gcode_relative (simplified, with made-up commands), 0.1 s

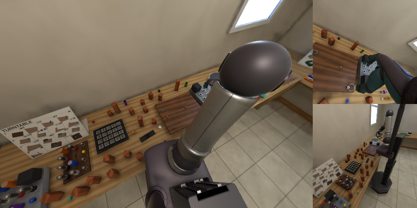R 403 -320 392, 0 -2 -100, 99 -12 0, 70, tips 15 4 124, 24 88 126, 6 90 125, -10 40 66, -21 39 60. Base. Camera 12 136 926, 56 -13 -82, -23 -97 0

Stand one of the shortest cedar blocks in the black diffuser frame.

G91 G1 X-3.8 Y-24.0 Z-6.3 A-0.5 B0.2 C-2.6 S63.2
M100 (middle) 0.5 1.1 0.0
M100 (little) -0.2 0.0 -1.0
